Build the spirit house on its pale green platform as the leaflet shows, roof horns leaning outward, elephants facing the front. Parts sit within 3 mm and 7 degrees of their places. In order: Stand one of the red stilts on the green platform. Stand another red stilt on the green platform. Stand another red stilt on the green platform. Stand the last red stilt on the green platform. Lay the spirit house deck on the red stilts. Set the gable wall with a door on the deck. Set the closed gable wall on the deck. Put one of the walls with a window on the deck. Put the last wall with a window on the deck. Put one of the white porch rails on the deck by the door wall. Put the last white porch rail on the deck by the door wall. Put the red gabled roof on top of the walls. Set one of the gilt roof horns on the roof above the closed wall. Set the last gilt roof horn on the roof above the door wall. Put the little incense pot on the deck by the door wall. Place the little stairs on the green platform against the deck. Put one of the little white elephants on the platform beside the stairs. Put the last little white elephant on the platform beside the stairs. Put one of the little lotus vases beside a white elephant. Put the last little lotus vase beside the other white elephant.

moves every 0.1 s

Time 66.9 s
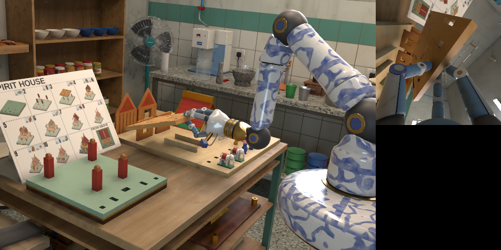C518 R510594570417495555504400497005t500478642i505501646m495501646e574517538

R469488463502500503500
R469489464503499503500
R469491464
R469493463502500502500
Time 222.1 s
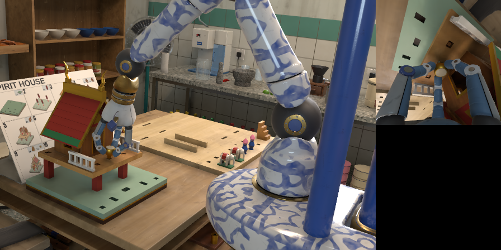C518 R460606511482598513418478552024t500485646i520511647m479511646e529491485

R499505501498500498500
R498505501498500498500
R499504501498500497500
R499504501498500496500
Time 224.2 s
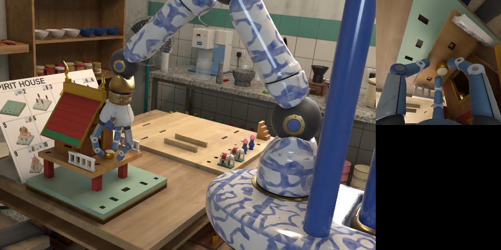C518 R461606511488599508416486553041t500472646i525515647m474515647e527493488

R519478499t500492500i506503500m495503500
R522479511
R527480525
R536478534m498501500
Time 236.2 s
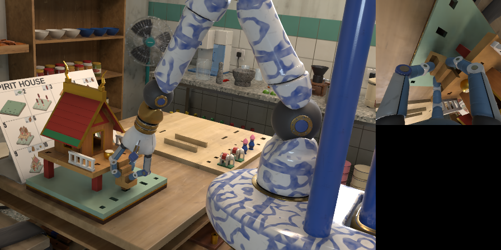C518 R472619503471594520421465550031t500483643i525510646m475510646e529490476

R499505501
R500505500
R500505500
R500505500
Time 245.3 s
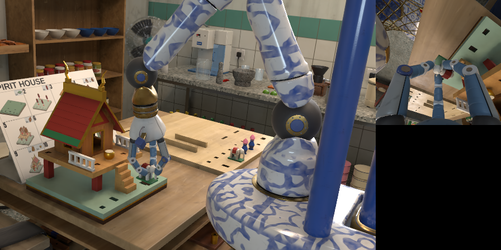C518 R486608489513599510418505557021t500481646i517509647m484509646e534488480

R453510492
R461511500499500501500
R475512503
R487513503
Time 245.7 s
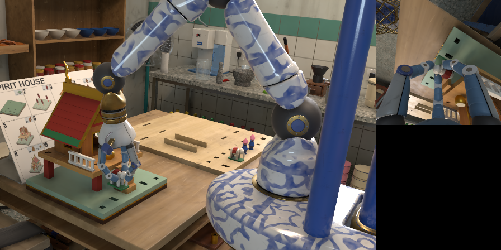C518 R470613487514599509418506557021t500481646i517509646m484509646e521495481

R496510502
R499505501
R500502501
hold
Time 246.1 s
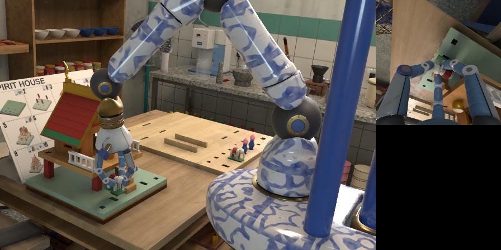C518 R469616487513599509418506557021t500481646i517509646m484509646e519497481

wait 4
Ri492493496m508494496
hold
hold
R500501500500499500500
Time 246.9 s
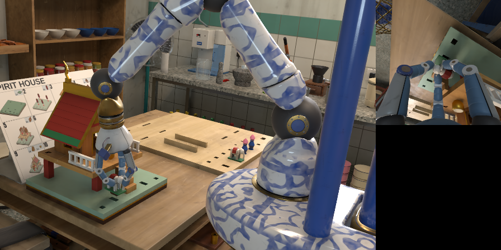C518 R469616487513599509418506557021t500481646i517509647m483509646e519497481

R500503500500497500500
R499504500499496500500
R499505500499496500500
R499505500499497500500
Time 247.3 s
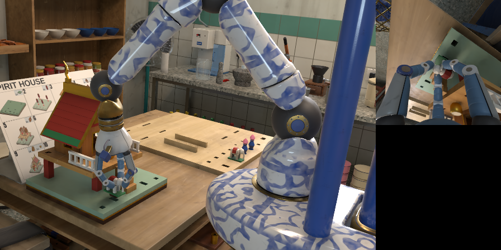C518 R468618487513599509415506553021t500481646i517509647m483509646e518498482

R500505500500498500500
R500504500
R500505500
R500505500
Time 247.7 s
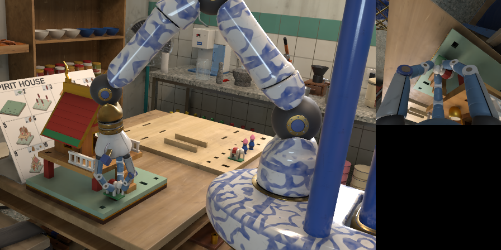C518 R468620487513599509414506551021t500481646i517509647m483509646e517499482

R500505500
R500504500
R500504500
R500503500
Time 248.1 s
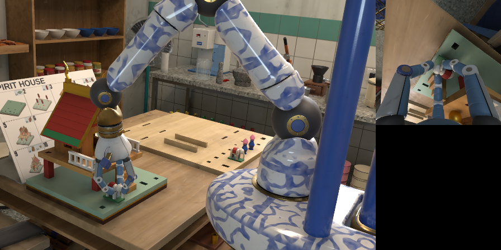C518 R468622487513599509414506551021t500481646i517509647m483509646e516500482

hold
hold
Rt500506497i494495497m506495497
Rt500502499i498498499m502498499
Rt500499500i501500500m499500500
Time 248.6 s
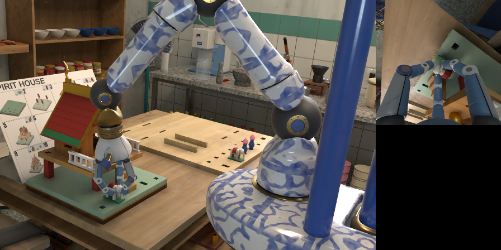C518 R468622487513599509414506551023t500480647i517509647m483509647e515500482

Rt500499500i501501500m499501500
Rt500498500i502501500m498501500
Rt500498500i502501500m498501500
Rt500495500i505503500m495503500
Rt500496500i504503500m496503500
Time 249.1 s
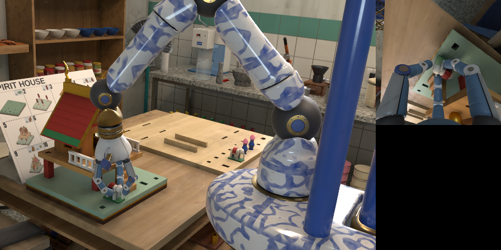C518 R468622487513599509414506551029t500477647i520510647m480510647e515500482

hold
R500497500
R500488500
R501479502
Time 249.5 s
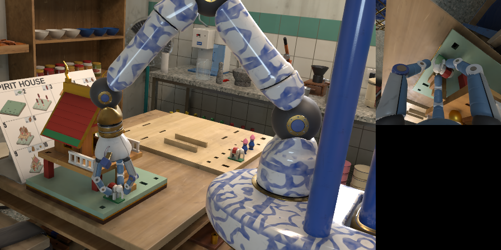C518 R468620487513599509414506551036t500474647i523513647m477513647e517499482

R507477508
R514479516
R525478527499500500500
R535477536
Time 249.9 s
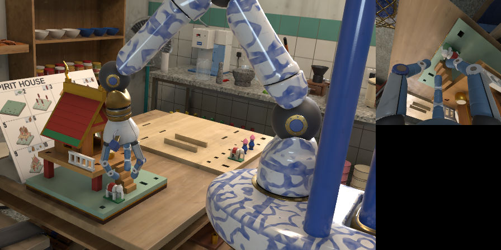C518 R474611493512599508414506551036t500474647i523513647m477513647e525493484

R541480542498500501500
R543484543497500502500
R544488543497500502500
R546491544497500503500
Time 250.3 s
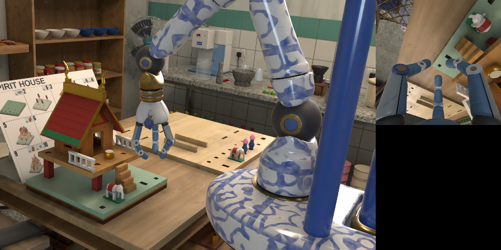C518 R491604511509600504414505551036t500474647i523513647m477513647e541486488

R546495543496500503500
R545497544496500503500
R545500544496500503500
R545502543496500503500
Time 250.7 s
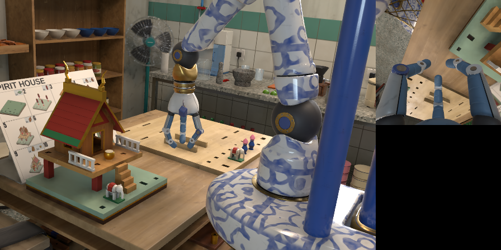C518 R510602530503600498414504551036t500474647i523513647m477513647e551483492

R546504543496500502500
R546505544497500502500
R544507543497500503500
R544509543497500503500
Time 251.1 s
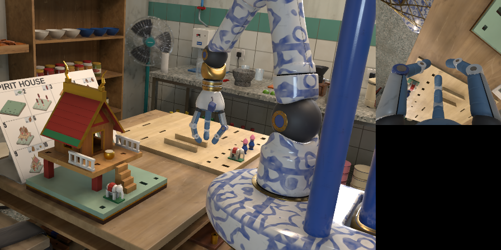C518 R526604545500600493414503551036t500474647i523513647m477513647e555485501

R545512544497500502500
R544513544498500502500
R544515543
R542516542500500500500
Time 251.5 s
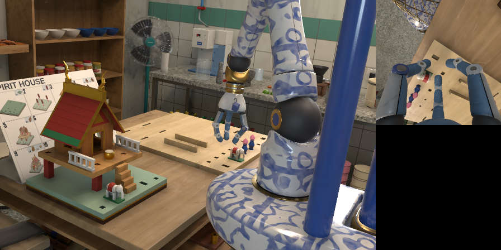C518 R547610566496599488414502551036t500474647i523513647m477513647e559491516

R536516537500500500500
R529515530
R519515519
R509514510
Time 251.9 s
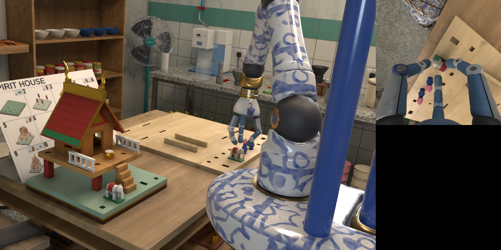C518 R559617579495599487414502551036t500474647i523513647m477513647e563499527

R503511503
R500506500
R499503499
hold
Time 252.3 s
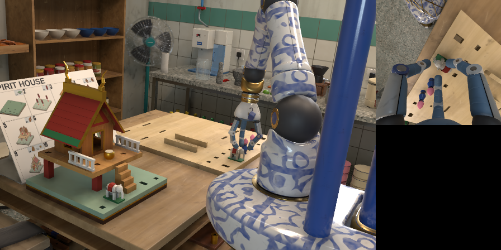C518 R560620579495599488414502551036t500474647i523513647m477513647e563500529

hold
hold
hold
R500504499500501500500
R500509498
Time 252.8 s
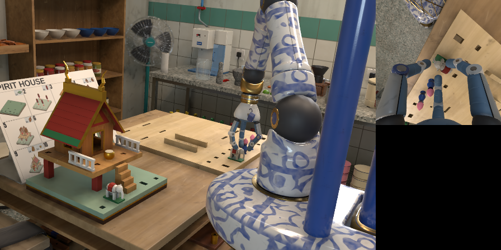C518 R560621579495599488414502551036t500474647i523513647m477513647e563501529

R500512497
R499512497
hold
R500502500
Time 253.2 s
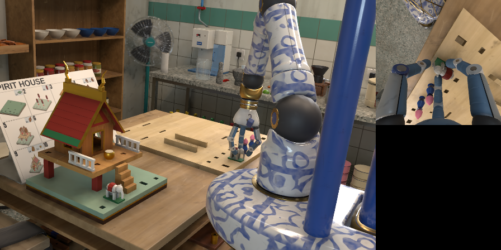C518 R560625578495599488414502551036t500474647i523513647m477513647e563502531

R500500500
Rt500505500i495498500m505498500
hold
Rt500505500i495497500m505498500
Rt500505500i495497500m505497500
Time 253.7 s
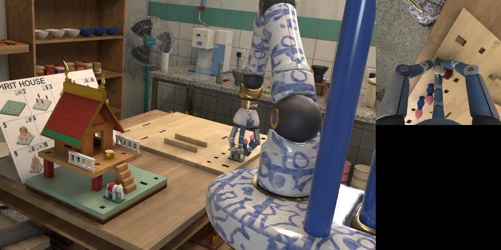C518 R560625578495599488414502551026t500479647i518511647m481511647e563502531

Rt500505500i495497500m505497500
Rt500503500i499500500m501500500
Rt500503498i495497497m505497497
Rt500506497i490494495m510494495
Rt500507496i489493494m512493494
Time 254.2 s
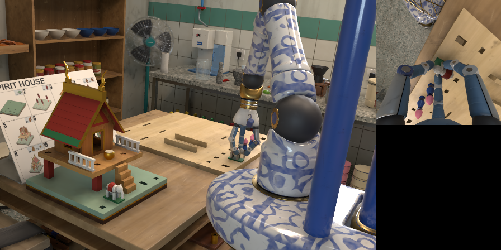C518 R560625578496599488414502551023t500481647i517510647m482510647e563502531

Rm511494495
Rt500507497
hold
hold
R500493500
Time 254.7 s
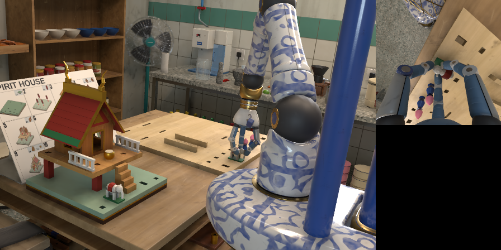C518 R560625578496599488414502551022t500481646i516510647m483510647e562502531

R500487500
R499483499
R496484497
R487486491
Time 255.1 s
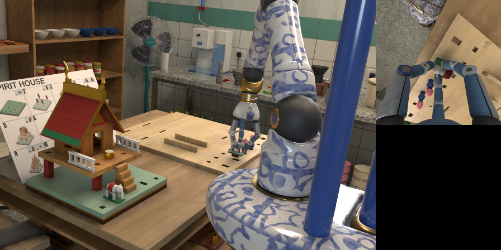C518 R558619578496599488414502551022t500481646i516509646m483510647e562499528

R476489484
R463489476
R454488470499500500500
R451489466
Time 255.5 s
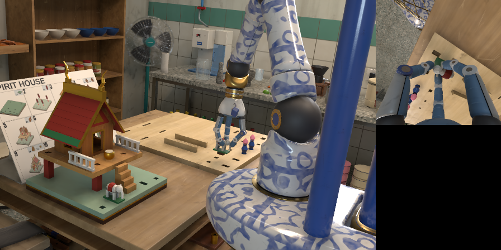C518 R543614567496599488414503551022t500481646i516509646m483510647e557494520

R450491464
R452494461499499500500i492496497m508495496
R454497458499499499500i491496496m509494495
R456499457
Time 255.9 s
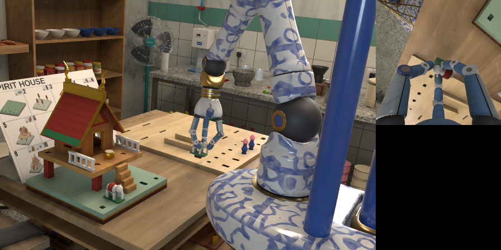C518 R523612550497599487414504551022t500481646i517509647m483510647e551490510

R457500457499499500500i492496496m508494496
R456500457i491495496m509494496
R455499457499499500500
R454499458m509494495
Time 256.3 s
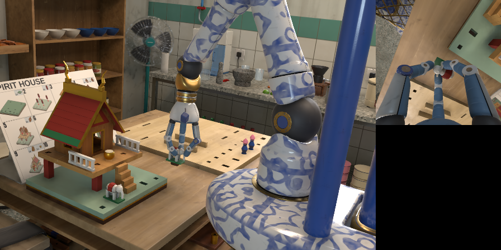C518 R505612532498599487413505550022t500481646i516509646m483510647e545488502

R456500459499500500500
R459501462
R463501466
R473505475
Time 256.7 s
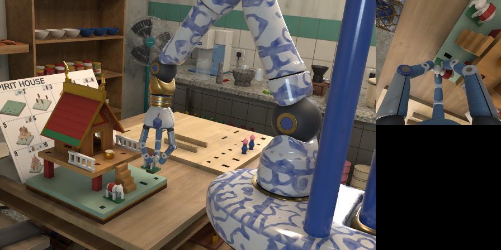C518 R488613516498599486413505550022t500481646i517509646m483510646e537490497

R484509485
R493509494
R498506498
R500502500
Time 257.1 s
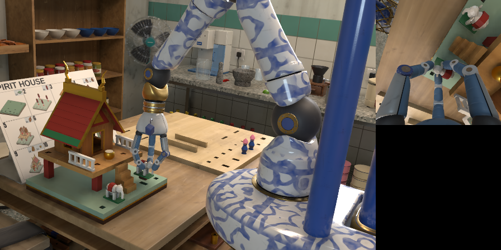C518 R486616513498599486413505550022t500481646i517509646m483510646e533491497

hold
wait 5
R500501500
R500503500500502499500
R500504500500504499500
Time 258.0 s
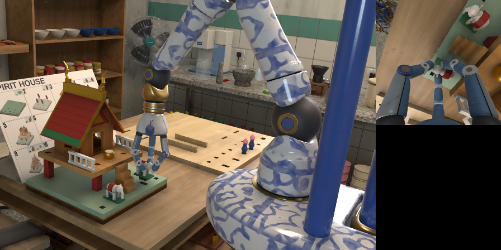C518 R486616513498599486414506551022t500481646i517509646m483510646e533492498

R499505500501504499500
R499505500501503499500
R500505500500502499500t500508497m508493496
R500504500
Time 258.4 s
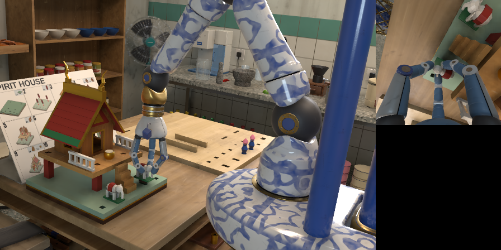C518 R485618513499599487416506554022t500481646i517509646m483510646e531493498

R500504500
R500505500
R500505500
R500505500
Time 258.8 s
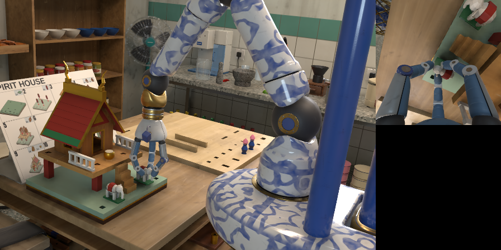C518 R485621514499599486417507555022t500481647i516509646m483509647e530494499

R500504500
R500503500
hold
hold
